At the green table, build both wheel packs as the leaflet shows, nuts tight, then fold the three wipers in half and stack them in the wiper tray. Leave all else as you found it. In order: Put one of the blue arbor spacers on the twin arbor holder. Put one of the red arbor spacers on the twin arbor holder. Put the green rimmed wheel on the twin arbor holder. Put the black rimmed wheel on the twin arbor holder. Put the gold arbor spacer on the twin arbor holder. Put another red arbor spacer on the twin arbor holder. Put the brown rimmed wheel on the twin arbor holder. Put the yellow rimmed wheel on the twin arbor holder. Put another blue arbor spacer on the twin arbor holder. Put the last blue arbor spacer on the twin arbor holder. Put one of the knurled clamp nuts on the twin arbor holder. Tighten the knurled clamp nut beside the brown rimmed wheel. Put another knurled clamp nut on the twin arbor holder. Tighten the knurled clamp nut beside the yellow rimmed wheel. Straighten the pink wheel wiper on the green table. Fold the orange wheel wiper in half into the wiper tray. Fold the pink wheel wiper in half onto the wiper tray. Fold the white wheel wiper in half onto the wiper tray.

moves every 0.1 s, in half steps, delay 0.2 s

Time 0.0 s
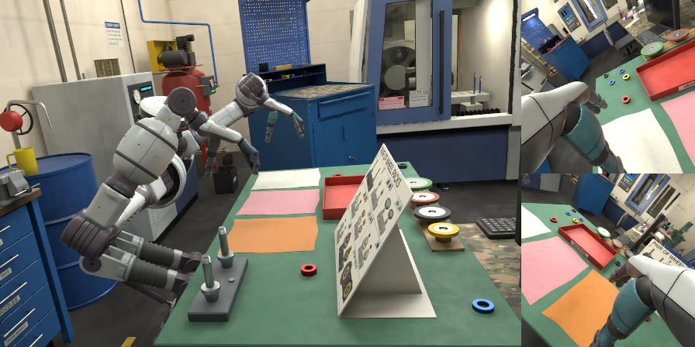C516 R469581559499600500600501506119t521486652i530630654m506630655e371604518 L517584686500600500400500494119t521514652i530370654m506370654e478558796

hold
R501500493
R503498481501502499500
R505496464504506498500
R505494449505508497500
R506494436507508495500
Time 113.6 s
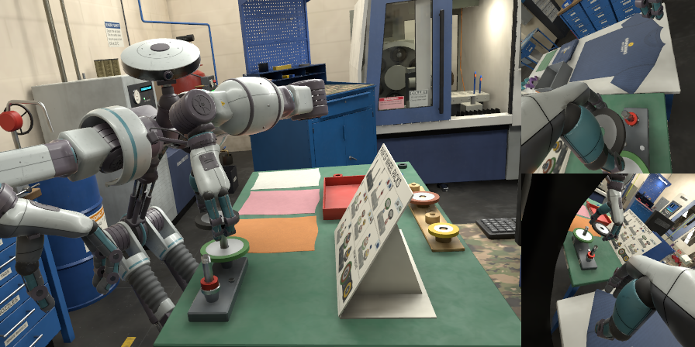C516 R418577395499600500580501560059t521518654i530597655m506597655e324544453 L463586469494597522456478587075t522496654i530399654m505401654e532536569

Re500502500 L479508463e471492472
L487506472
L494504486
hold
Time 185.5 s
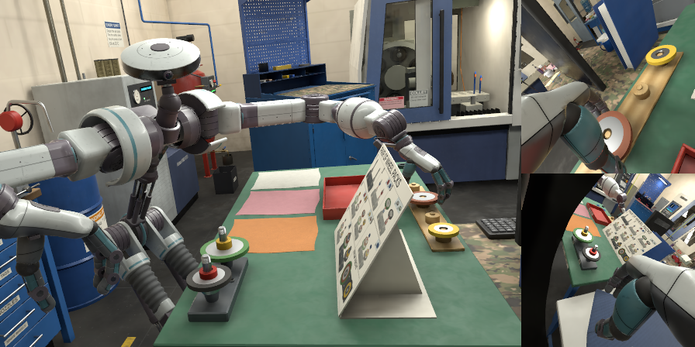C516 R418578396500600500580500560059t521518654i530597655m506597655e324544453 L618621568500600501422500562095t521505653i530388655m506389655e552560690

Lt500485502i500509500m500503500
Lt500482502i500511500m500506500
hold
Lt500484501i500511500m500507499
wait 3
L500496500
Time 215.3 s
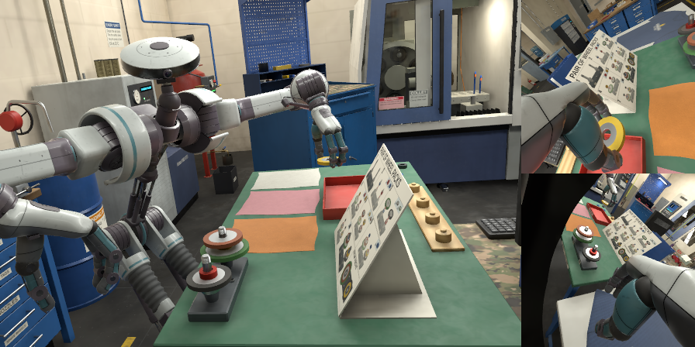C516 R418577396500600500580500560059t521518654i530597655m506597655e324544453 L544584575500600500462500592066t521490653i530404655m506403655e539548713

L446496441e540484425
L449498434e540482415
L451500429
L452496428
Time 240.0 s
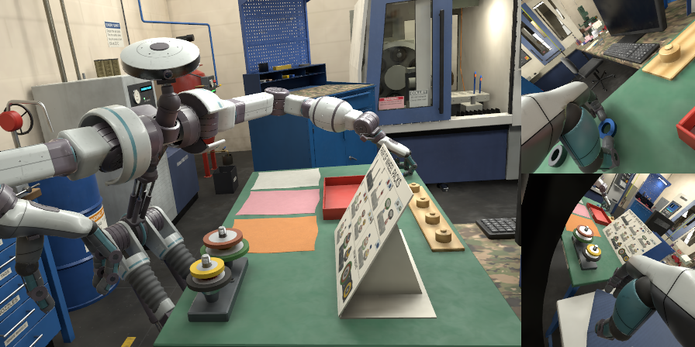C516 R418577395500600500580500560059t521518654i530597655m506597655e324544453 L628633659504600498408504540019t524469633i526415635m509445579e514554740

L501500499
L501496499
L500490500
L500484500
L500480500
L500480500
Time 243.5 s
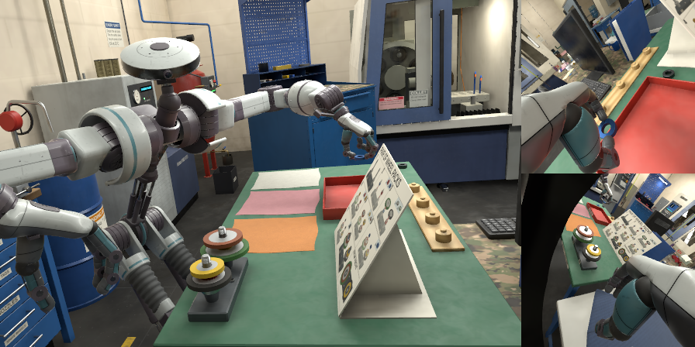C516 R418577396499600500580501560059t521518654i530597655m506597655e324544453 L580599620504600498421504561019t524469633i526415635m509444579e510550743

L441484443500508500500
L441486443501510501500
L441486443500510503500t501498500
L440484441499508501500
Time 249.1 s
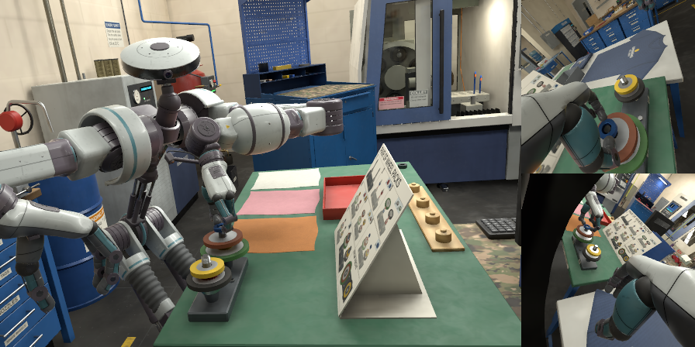C516 R418578395500600500580500560059t521518654i530597655m506597655e324544453 L465601496502600497456504590020t525470634i526415635m509444579e547553590

L499510501
L499512501
L500500500t500498499
hold
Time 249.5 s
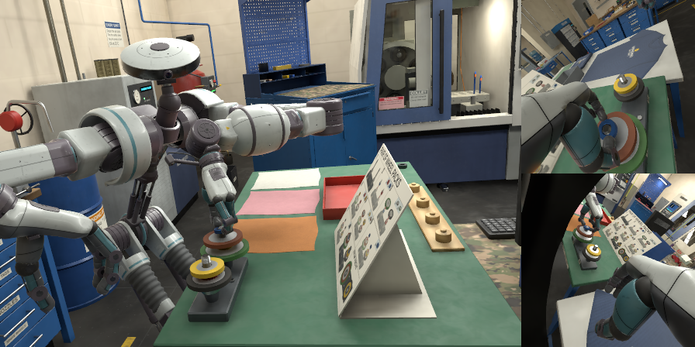C516 R418577395500600500580500560059t521518654i530597655m506597655e324544453 L465602496502600496456504590019t525469633i526416635m509444579e547553590

Lt500496499i500505499
hold
hold
hold
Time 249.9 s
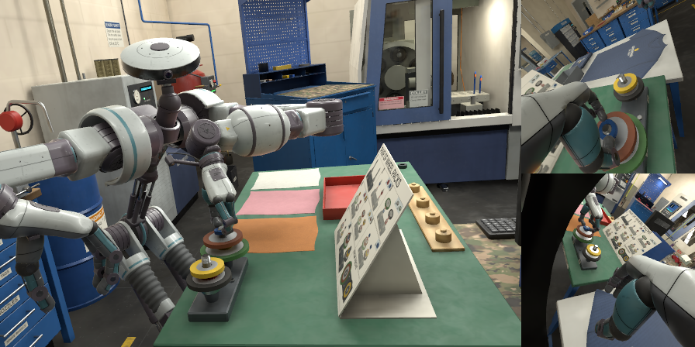C516 R418577395500600500580500560059t521518654i530597655m506597655e324544453 L465602496502600497456504590019t525469633i526416635m509444579e547553590

hold
L500500503
L500502503
L499506501
L500508500
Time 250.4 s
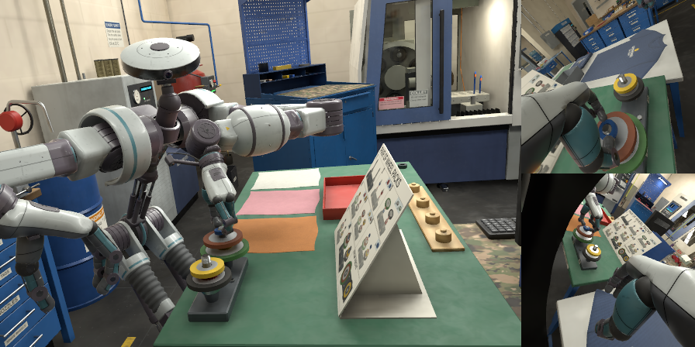C516 R418577395500600500580500560059t521518654i530597655m506597655e324544453 L465602496502600497456504590019t525469634i525416635m509444579e547553590

L500508500
L500506503
L499506501
L499508501
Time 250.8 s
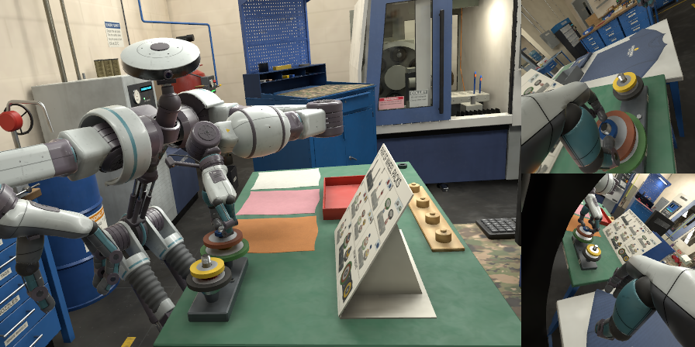C516 R418577395500600500580500560059t521518654i530597655m506597655e324544453 L465603496502600497456504590019t524469634i525416635m509444579e547554590

L500510500
L501512501
L501512501
L500498500
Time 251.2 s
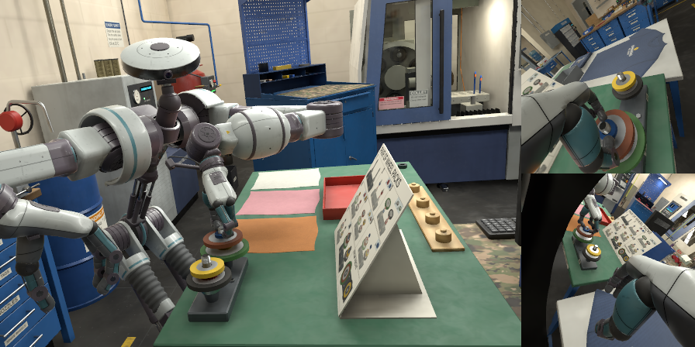C516 R418577396500600500580500560059t521518654i530597655m506597655e324544453 L465605496502600497456504590019t524469633i525416635m509444579e547555590

hold
hold
hold
hold
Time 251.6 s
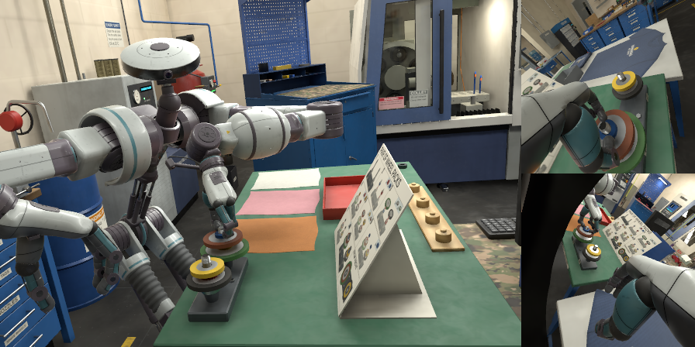C516 R418578395500600500580500560059t521518654i530597655m506597655e324544453 L465604496502600497456504590019t524469633i525416635m509444579e547555590

hold
Lt500498499i500503499
Lt501500500i500501500
Lt500501500i500499500
hold
Lt500502500i500499500
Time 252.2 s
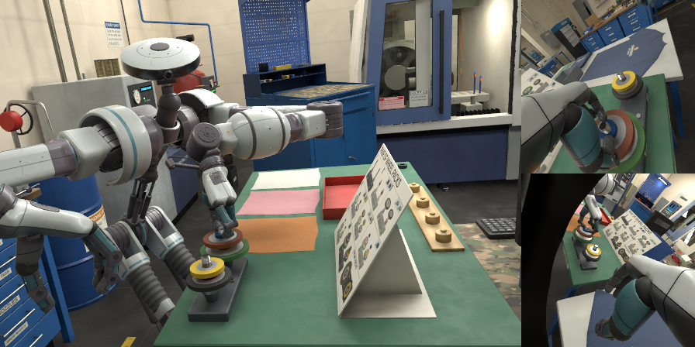C516 R418577395500600500580500560059t521518654i530597655m506597655e324544453 L465604496502600497456504590019t525469633i525415636m509444579e547555590

Lt500502500i500499500
Lt500505500i499495500m500500501
Lt500505500i499494500m500501506
Lm500502509
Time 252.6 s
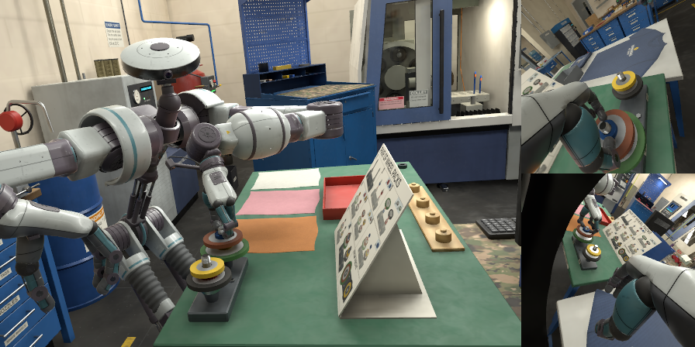C516 R418577395500600500580500560059t521518654i530597655m506597655e324544453 L465605496502600497456504590022t524471633i525414636m509444579e547555590

Lm500502509
Lm500500507
hold
Lm500499503
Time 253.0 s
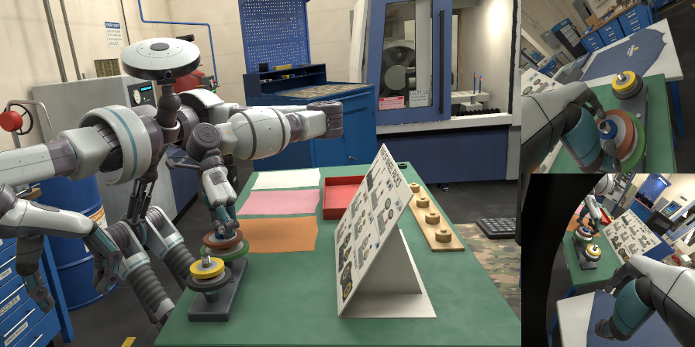C516 R418577395500600500580500560059t521518654i530597655m506597655e324544453 L465605496502600497456504590028t524476633i524408636m509446589e547555590

hold
Lm500500501
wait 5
L500486500
L500472500
L501456501
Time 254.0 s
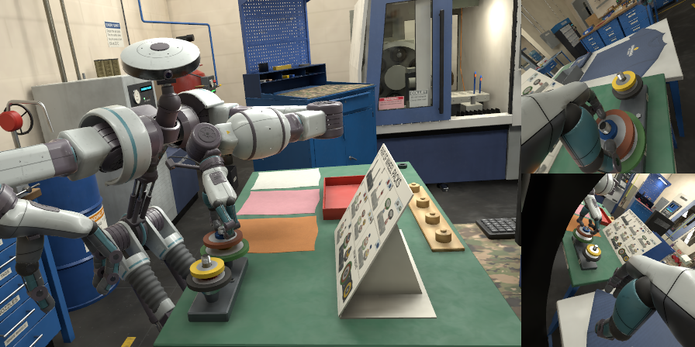C516 R418577395500600500580500560059t521518654i530597655m506597655e324544453 L465604496502600497456504590029t524476633i524408636m509445593e547555590

L505446507
L514444515500498500500e507460517
L523450526
L535464539501496501500
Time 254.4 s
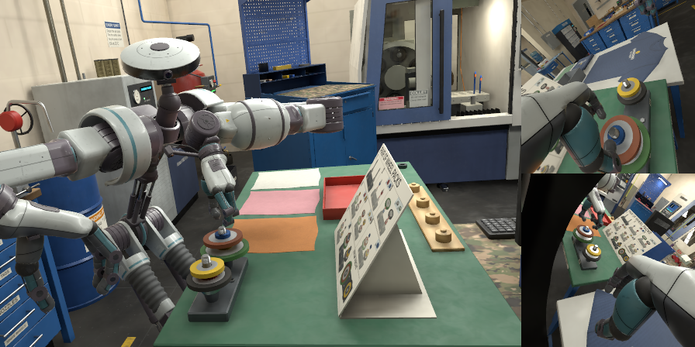C516 R418578395500600500580500560059t521518654i530597655m506597655e324544453 L466595497502600496456504590029t524476633i524408636m509445593e548551590

L547482552501494501500
L554492559501492501500
L559498563501492501500e530498583
L559502566503494500500
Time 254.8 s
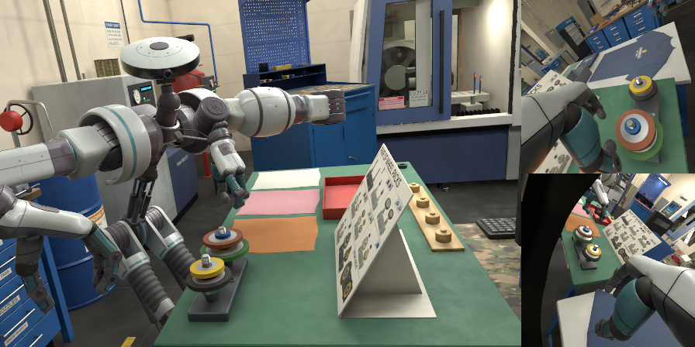C516 R418578395500600500580500560059t521518654i530597655m506597655e324544453 L474588506502600497453504588029t524476633i524408636m509445593e552547600

L559502566503494500500
L559500566503492500500
L561502567501492501500e519502602
L561502567500494500500
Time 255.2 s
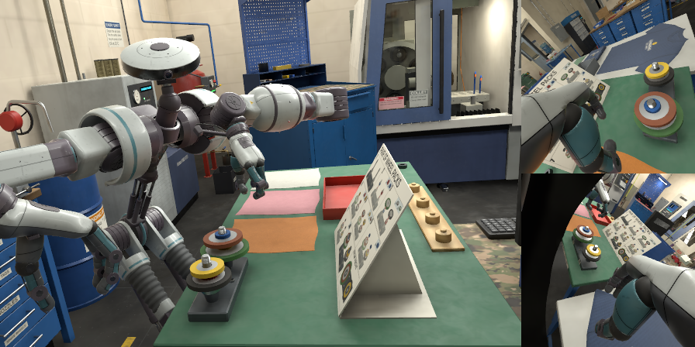C516 R418577395500600500580500560059t521518654i530597655m506597655e324544453 L486589520501600498448503586029t524476633i524408636m509445593e558548618

L559500566501494499500
L559502566503492500500
L560502564501492501500e499504606
L560502564501492501500e495498611
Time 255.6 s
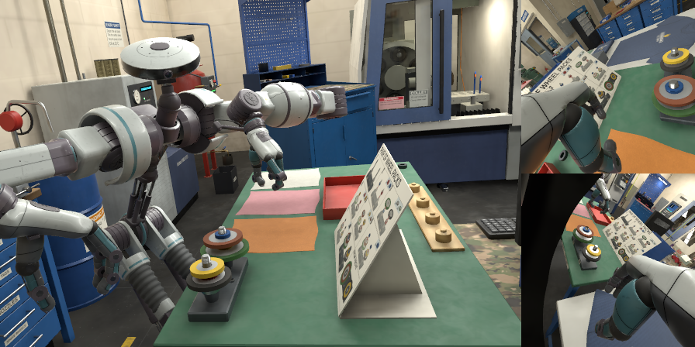C516 R418577396500600500580500560059t521518654i530597655m506597655e324544453 L498589534501600498444503583029t524476633i524408636m509445593e561549640

L561500567503492500500
L559500566503494500500
L559502566501494501500
L559502566500492500500
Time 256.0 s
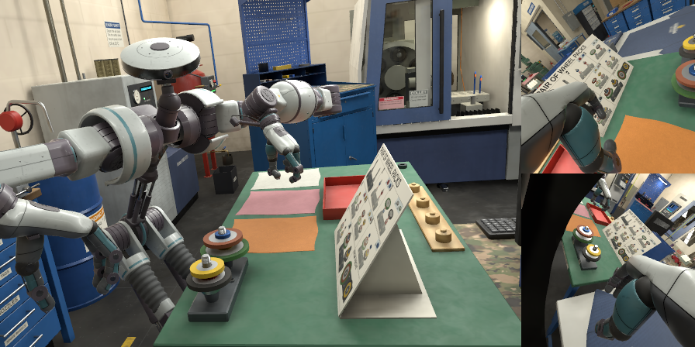C516 R418577395500600500580500560059t521518654i530597655m506597655e324544453 L511589548501600499440501580029t524476633i524408636m509445593e559550663

L561500567500492500500e466500604
L561500567503492500500e465496603
L561500567503494500500e460502599
L559502566500494500500e454504593
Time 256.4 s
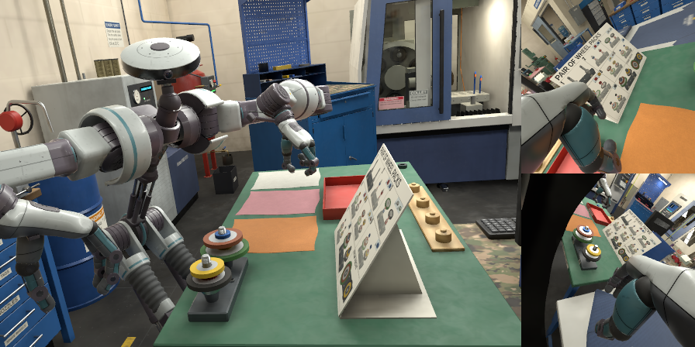C516 R418577395500600500580500560059t521518654i530597655m506597655e324544453 L523589562500600499436501577029t524476633i524408636m509445593e554552685

L559504566500492500500e452500594
L558502567500492500500
L556504569501492501500
L555508570501492501500
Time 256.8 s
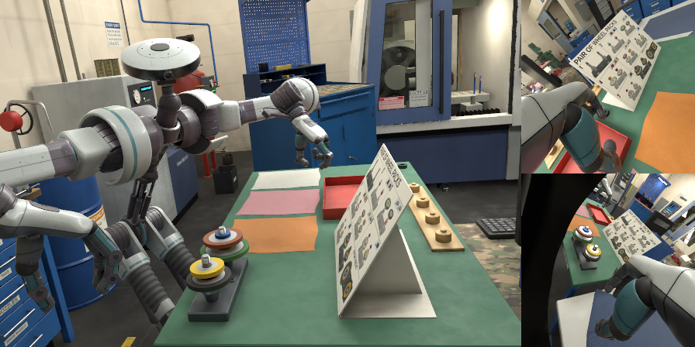C516 R418577395500600500580500560059t521518654i530597655m506597655e324544453 L535590576500600500432500573029t524476633i524408636m509445593e544552706

L552508571501492499500
L551510572501492499500
L550510574500492500500
L552510573500492500500
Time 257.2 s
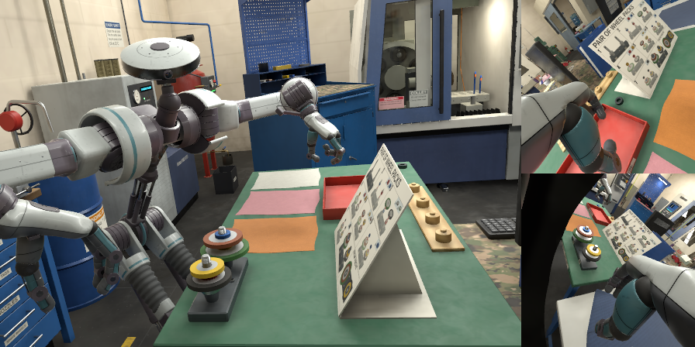C516 R418577395500600500580500560059t521518654i530597655m506597655e324544453 L546591591500600500428500569029t524476633i524408636m509445593e532552722

L551512575500492500500
L550512574500492500500
L551510572501492499500
L551510572501492499500
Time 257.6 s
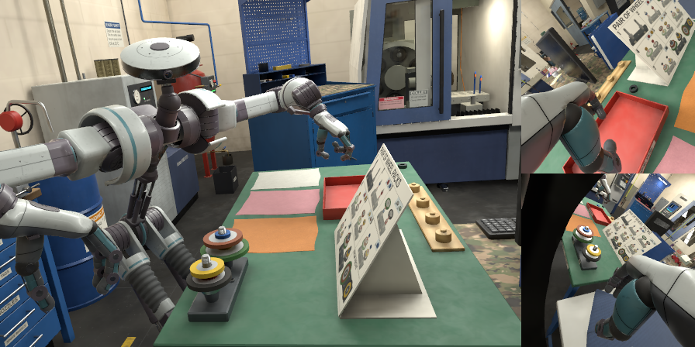C516 R418577396500600500580500560059t521518654i530597655m506597655e324544453 L557594606499600500424500565029t524476633i524408636m509445593e519551736

L551512572500492500500e450498538
L550512574500492500500e451502534
L551510572501492499500
L550510574501490499500
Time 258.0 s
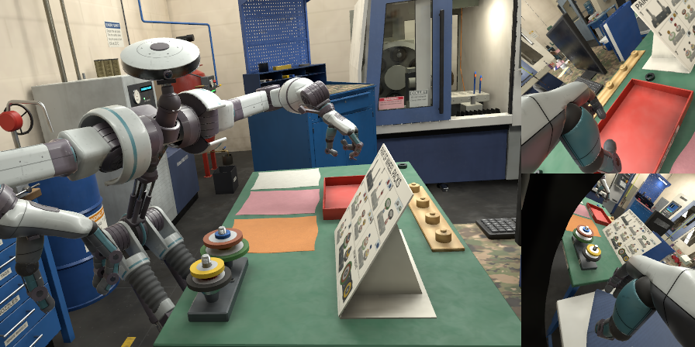C516 R418578395500600500580500560059t521518654i530597655m506597655e324544453 L567596621499600500421499561029t524476633i524408636m509445593e507550745

L550512574500492500500
L551510572500492500500
L551510572501492499500
L550512574501492499500e470498516
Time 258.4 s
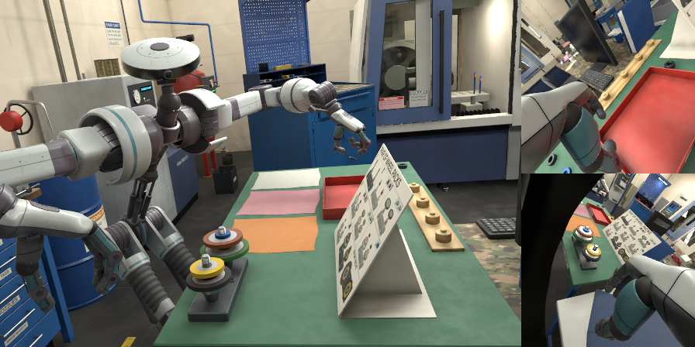C516 R418577395500600500580500560059t521518654i530597655m506597655e324544453 L578598637499600500417499556029t524476633i524408636m509445593e498549750

L550512574500492500500e475504513
L551510572500490500500
L551510572499490499500
L551514572501492499500
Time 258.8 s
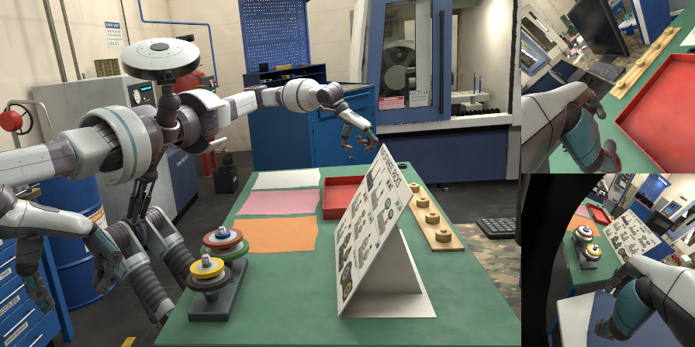C516 R418577395500600500580500560059t521518654i530597655m506597655e324544453 L588600652499600500414499551029t524476633i524408636m509445593e492549753

L549514571501492499500
L551520566501492499500e496502502
L550530564500492497500e496506502
L550538555500494497500
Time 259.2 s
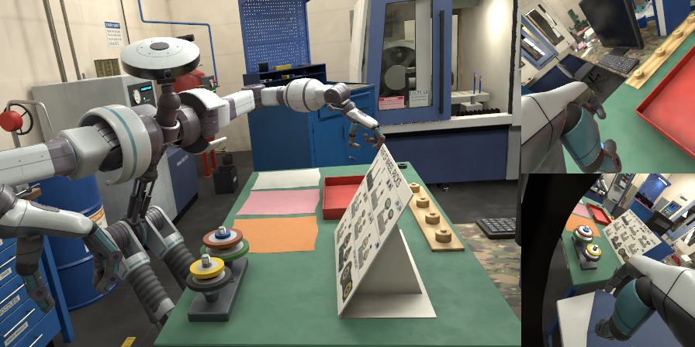C516 R418577395500600500580500560059t521518654i530597655m506597655e324544453 L599603667499600500411500546029t524476633i524408636m509445593e489548755

L548546551500494497500
L545546543498494496500
L539546537
L528536525500496497500
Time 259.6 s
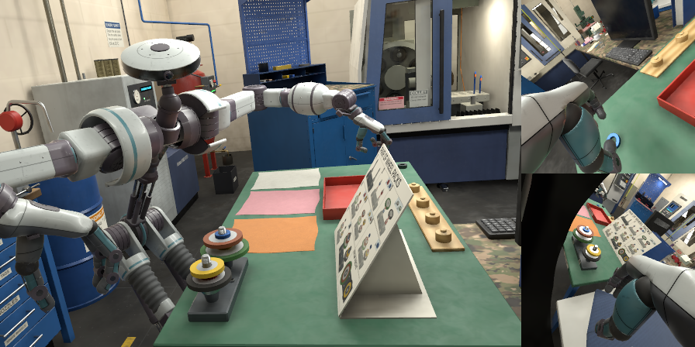C516 R418577395500600500580500560059t521518654i530597655m506597655e324544453 L609611678501600499409501542029t524476633i524408636m509445593e490548754

L519524517
L509512508
hold
L500500500
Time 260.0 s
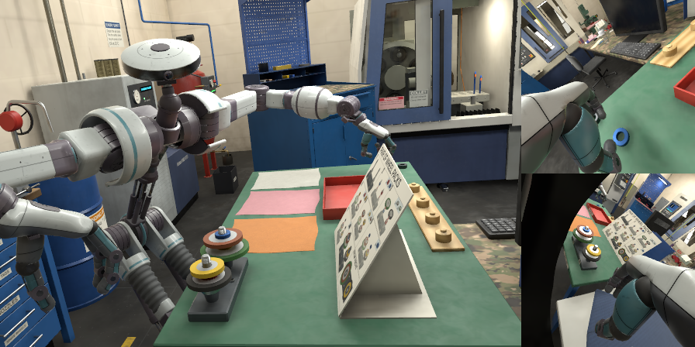C516 R418577395500600500580500560059t521518654i530597655m506597655e324544453 L615618683502600499408502540029t524476633i524408636m509445593e492548753

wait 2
L500504500
L500510497t500499500
L501516496i500501500m500500499
L501520493500500497500i500500499m500501500
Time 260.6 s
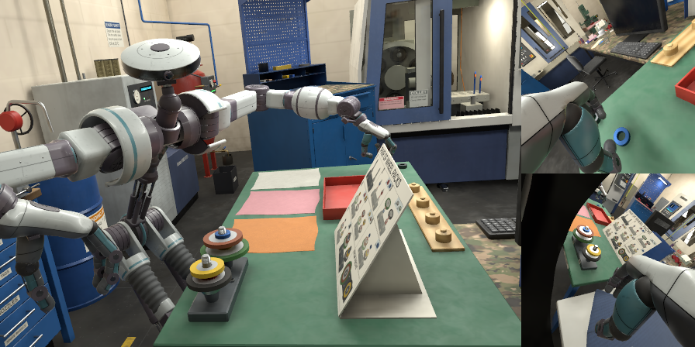C516 R418577395500600500580500560059t521518654i530597655m506597655e324544453 L615619684502600499408502540029t524476633i524408636m509445593e492548753

L501524493
L501528493m500500501
L501528496
L501526499
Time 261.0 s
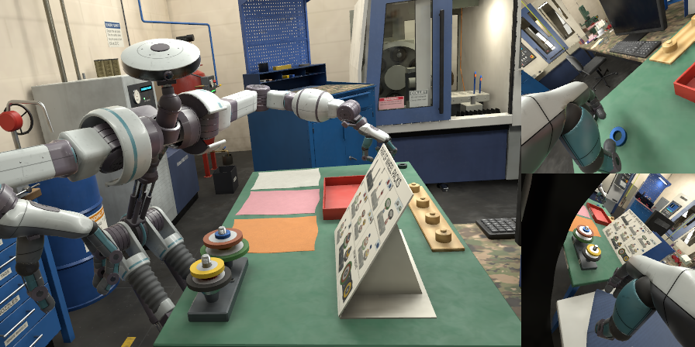C516 R418577395500600500580500560059t521518654i530597655m506597655e324544453 L615623682503600499408503540027t524475633i525409635m509446593e493548753

L500518500
L500512500
hold
hold
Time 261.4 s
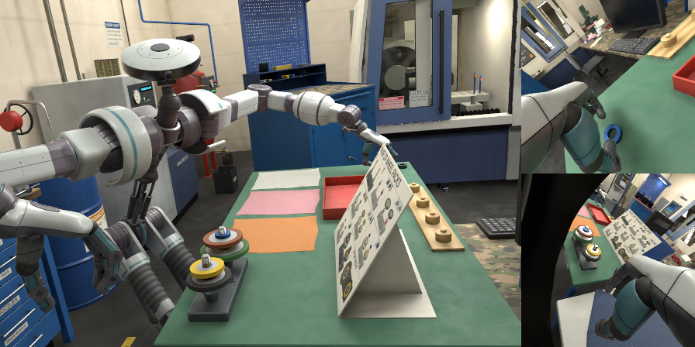C516 R418577395500600500580500560059t521518654i530597655m506597655e324544453 L615628682503600499408503540028t524475633i525408635m509446593e495549752

hold
L499502499
L500508497e499506501
L500512497e504508498
L501512499
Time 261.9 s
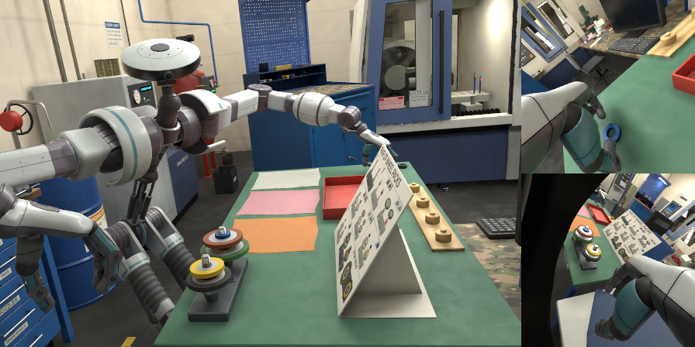C516 R418577395500600500580500560059t521518654i530597655m506597655e324544453 L615629682503600499408504540028t524475633i525408635m509446593e495549752

L500512500
L500510500
L500508500
L500506500
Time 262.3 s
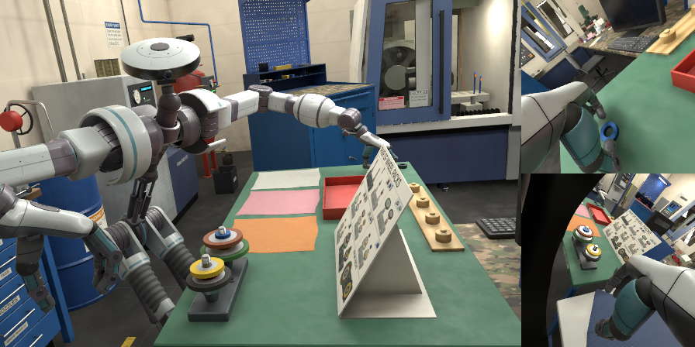C516 R418577396499600500580500560059t521518654i530597655m506597655e324544453 L615631681503600499408503540028t524475633i525408635m509446593e495549752

L500506500
hold
L499504501
L499504501
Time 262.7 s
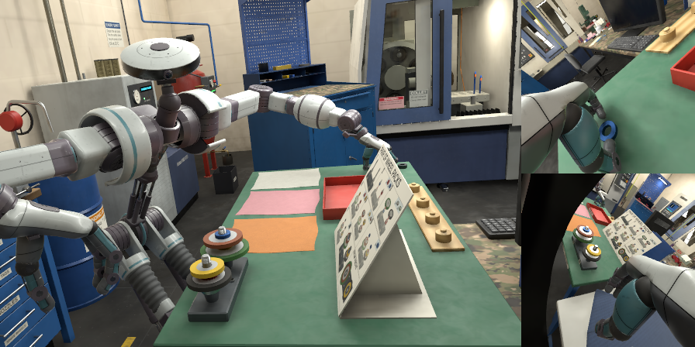C516 R418577395500600500580500560059t521518654i530597655m506597655e324544453 L615633681503600499408504540028t524475633i525408635m509446593e496550752

L500506500
L500506500
L500500500
hold
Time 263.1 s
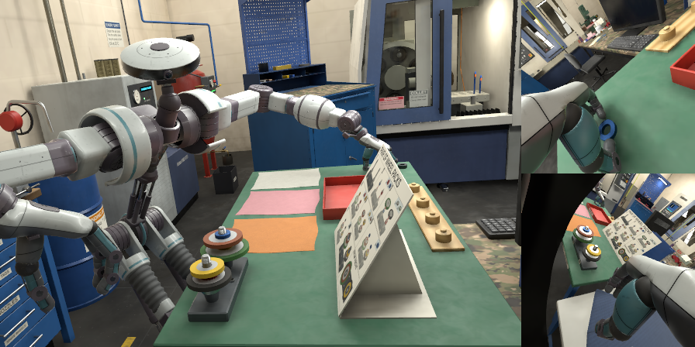C516 R418577395500600500580500560059t521518654i530597655m506597655e324544453 L615633681503600499408504540027t524475633i525408635m509446593e496549752

hold
hold
hold
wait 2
L500502500
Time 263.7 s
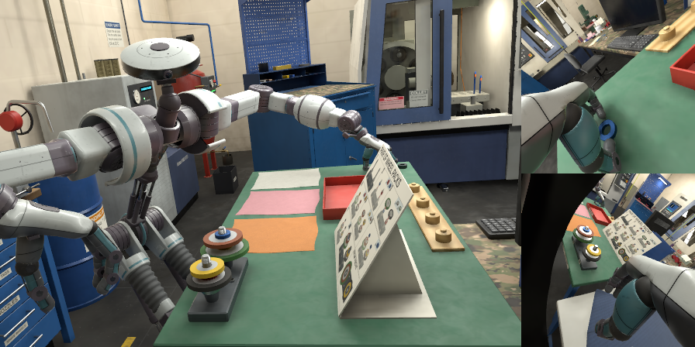C516 R418577395500600500580500560059t521518654i530597655m506597655e324544453 L615633681503600499408503540027t524475633i525408635m509446593e496549752

hold
L500504500t499501500
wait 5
Lt500501501
hold
hold
Lt500498501i500502501
Lt500496500i500504500
Lt500495500i500505500
Li500505500
Lt500496500i500505500
